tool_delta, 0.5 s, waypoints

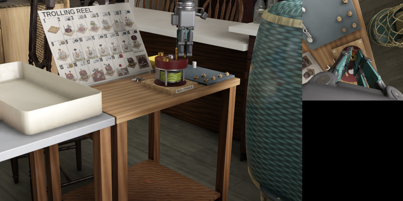R 121 342 1544, -1 100 -1, 10 -1 -99, 16. Camera 473, 0 33 95, 100 -1 0

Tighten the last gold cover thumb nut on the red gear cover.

R501499500500501511492
